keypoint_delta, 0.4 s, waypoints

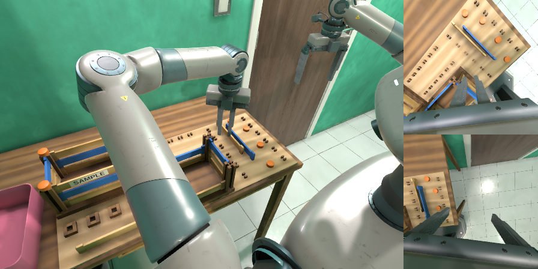R 437 449 807, 0 100 0, 98 0 19, 128. L 84 537 597, 0 100 0, 98 0 -19, 22. Camera 713, 1 68 73, 100 -1 0

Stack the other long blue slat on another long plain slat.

R500500500 L590572526497501523501501480
